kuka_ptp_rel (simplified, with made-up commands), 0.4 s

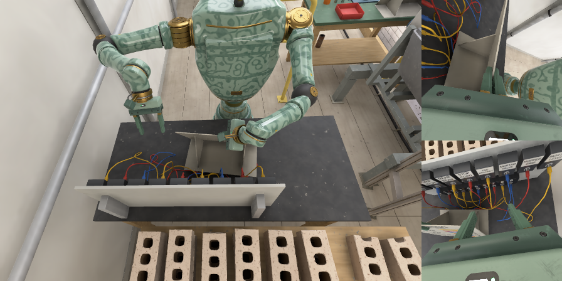R joints 105 77 -88 123 105 -91 71, 470 -341 342, 50 5 -87, 7 -100 -1, 70. L joints 74 4 -62 65 136 -110 4, 455 -82 257, -43 -54 -73, -89 11 44, 3. Torso joints 377. Base. Camera 893 -74 969, -51 -6 -86, 0 100 -7

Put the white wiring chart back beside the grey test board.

L: PTP_REL {A1 1.39, A2 -0.85, A3 0.21, A4 -2.61, A5 1.22, A6 -1.25, A7 -0.41}
L: GRIP(0.0)
